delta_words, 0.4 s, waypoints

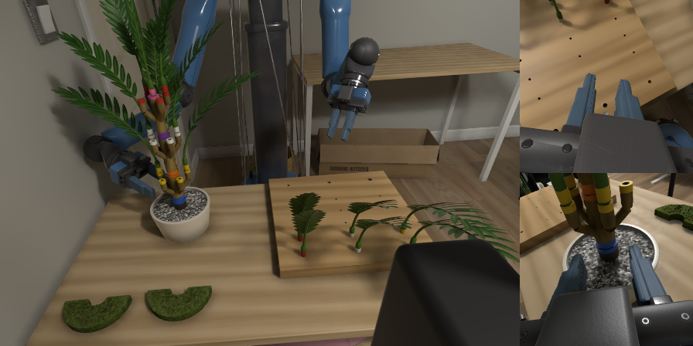R -284 451 655, 84 26 -48, -50 0 -87, 50. L 181 369 731, -35 77 -53, -83 0 55, 26. Base. Camera 1264, -3 55 84, 100 6 0

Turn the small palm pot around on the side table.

R right 1 down 2 near 3 ccw 2 L right 0 B500500500
